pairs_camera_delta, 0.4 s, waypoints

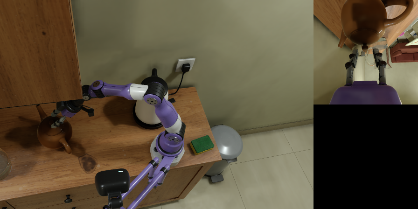R -399 59 1094, -72 48 50, 21 84 -51, 40. Camera 1165, 14 -54 -83

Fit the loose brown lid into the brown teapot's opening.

position x=+79 y=-18 z=-28 rotation rx=+0.0 ry=+0.5 rz=+0.5
